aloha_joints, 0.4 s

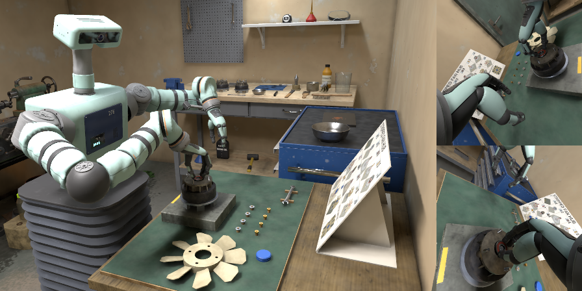R joints 75 43 -57 121 84 -90 72, 431 1 146, 1 0 -100, 71 70 0, 16, tips 13 25 105, 20 54 105, 5 54 105. L joints 55 68 -28 131 101 -95 62, 431 172 193, 0 0 -100, -82 58 0, 30, tips 13 -10 104, 12 -68 105, 5 -37 62. Torso joints 245. Base. Camera 885 -912 583, -37 87 -32, 93 37 -4
[0.964, 1.185, -0.496, 2.281, 1.771, -1.656, 1.082, 0.37, 0.013, -0.010, 0.104, 0.012, -0.068, 0.105, 0.005, -0.037, 0.062, 1.308, 0.749, -0.992, 2.112, 1.467, -1.579, 1.262, 0.20, 0.013, 0.025, 0.105, 0.020, 0.054, 0.105, 0.005, 0.054, 0.105, 0.245, 0.000, 0.000, 0.000]

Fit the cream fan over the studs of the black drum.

[0.965, 1.186, -0.495, 2.282, 1.771, -1.657, 1.083, 0.37, 0.012, -0.010, 0.104, 0.012, -0.069, 0.105, 0.005, -0.037, 0.062, 1.362, 0.761, -0.977, 2.111, 1.535, -1.600, 1.279, 0.29, 0.013, 0.022, 0.105, 0.020, 0.058, 0.105, 0.005, 0.058, 0.105, 0.245, 0.000, 0.000, 0.000]
